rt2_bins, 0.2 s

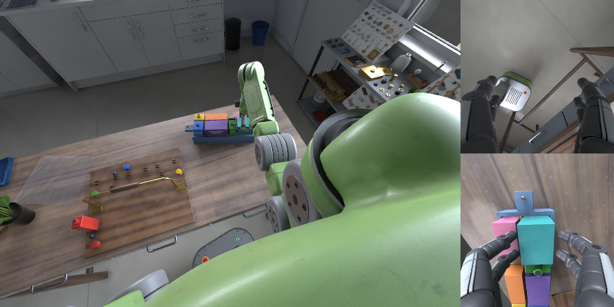R 526 -369 123, 0 1 -100, -88 47 1, 64, tips 18 -40 147, 18 40 147, -18 40 147, -18 -40 147. L 63 597 124, 0 0 -100, 89 45 0, 126, tips 18 74 147, 18 -74 147, -18 -74 147, -18 74 147. Base. Head -30 60. Camera 90 -33 771, 43 -25 -87, -50 -87 0

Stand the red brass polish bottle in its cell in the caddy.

0 128 128 144 128 128 128 124 128 128 128 128 128 128 128 128 128 128 128 128 128 128 128 128 128 128 0 128 128 128 128 128 128 128 128 128 128 128 128 128 128 128 128 128
